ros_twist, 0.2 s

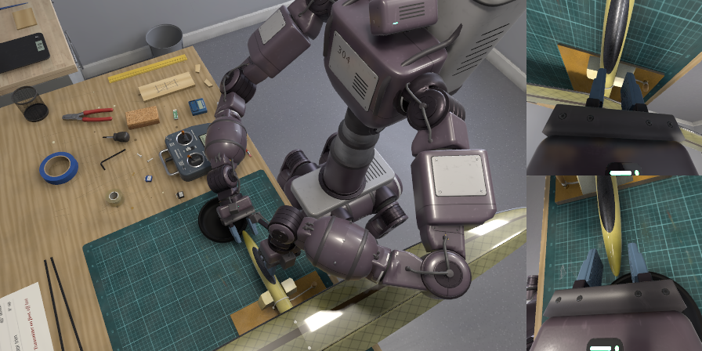R 557 180 50, 0 85 -53, 100 0 -1, 42. L 535 318 112, 18 15 -97, -98 1 -18, 27. Camera 742 606 1124, -26 -46 -85, -89 46 2

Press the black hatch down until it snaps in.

right_twist: {linear: {x: -0.002, y: -0.067, z: 0.042}, angular: {x: 0.00, y: 0.00, z: 0.00}}
right_gripper: {position: 0.042}
left_twist: {linear: {x: -0.123, y: 0.007, z: 0.117}, angular: {x: -0.02, y: -0.46, z: -0.01}}
left_gripper: {position: 0.036}
